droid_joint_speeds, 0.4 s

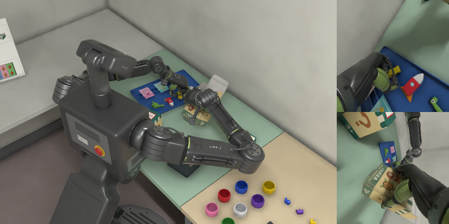R joints 66 54 -69 125 64 -52 -30, 458 -101 135, 57 -1 -82, 1 100 0, 96, tips 16 -12 123, 22 105 124, 4 100 126, -12 99 122, -29 100 105. L joints 56 28 -60 77 61 -57 -5, 585 89 2, 0 0 -100, -71 70 -1, 10, tips 17 -27 106, 18 -61 108, 6 -43 74, -10 -40 66, -22 -39 60. Torso joints 364. Base. Camera -682 -845 1396, 57 45 -69, 61 -79 -2

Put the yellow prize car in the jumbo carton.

[0.00, 0.00, 0.00, 0.00, 0.00, 0.00, 0.00, 0.11, 0.000, 0.000, 0.000, 0.000, 0.000, 0.000, 0.000, 0.000, 0.000, 0.000, 0.000, 0.000, 0.000, 0.000, 0.000, -0.01, 0.00, 0.00, -0.01, 0.00, 0.01, 0.00, 1.00, 0.000, -0.011, -0.005, 0.002, 0.011, -0.005, 0.000, 0.000, -0.011, 0.000, 0.000, -0.010, 0.002, 0.000, -0.007, 0.000, 0.000, 0.000, 0.000]
